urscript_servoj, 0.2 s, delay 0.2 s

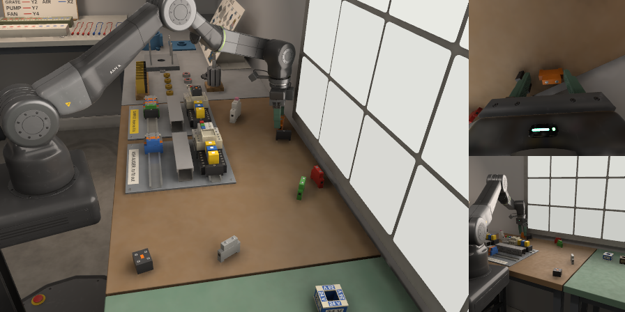R joints -11 69 38 -4 69 51, 790 58 893, 6 -5 -100, 64 77 0, 68. Torso joints 493. Base. Camera 135 -936 1494, 37 76 -54, 90 -43 3
servoj([-0.1865, 1.2123, 0.6665, -0.0641, 1.2117, 0.8966])
rq_move(98)
set_torso([0.493])
set_base([0.000, 0.000, 0.0000])

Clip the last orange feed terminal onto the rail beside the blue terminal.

servoj([-0.1866, 1.2133, 0.6636, -0.0644, 1.2153, 0.8967])
rq_move(191)
set_base([0.000, 0.000, -0.0001])
